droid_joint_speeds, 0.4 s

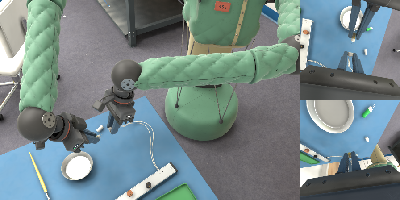R joints -57 132 34 74 150 -88 56, 818 -495 95, -34 45 -83, -79 -61 0, 11. L joints 95 -11 -91 68 -94 72 -152, 776 -442 97, 21 -27 -94, -79 -61 0, 16. Torso joints 498. Camera 1212 -286 773, -64 -5 -77, -8 100 0

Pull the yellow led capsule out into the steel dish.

[-0.11, 0.07, 0.02, -0.22, -0.01, -0.04, -0.11, 0.94, -0.07, -0.02, -0.12, 0.03, -0.15, -0.08, 0.39, 0.92, 0.000]
